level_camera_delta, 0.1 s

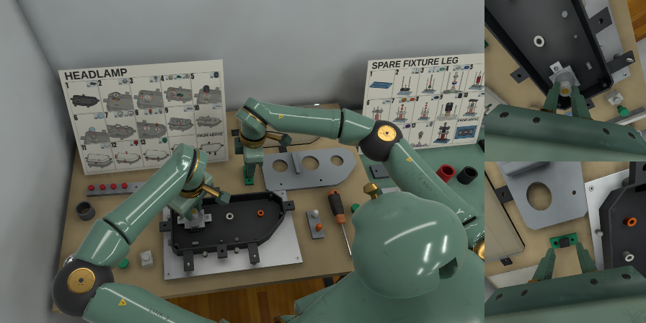R 54 841 574, -1 100 0, 10 0 -99, 40. L -92 825 419, -1 100 0, -60 -1 -80, 23. Base. Camera 902, 3 82 57, 100 -4 0

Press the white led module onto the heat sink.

R500501500 L500500500500500500477
